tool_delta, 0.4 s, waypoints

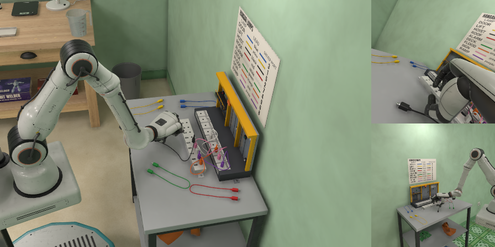R -18 1182 1310, 27 87 42, 55 -50 67, 11, tips 24 44 155, 25 90 157, 9 62 105, -14 57 94, -30 55 85. Base. Camera 2033, 3 65 76, 100 -4 0

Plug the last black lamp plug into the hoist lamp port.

R515478494524543505499t500499500i500500499m500500500r500500500l500500500 B500500500
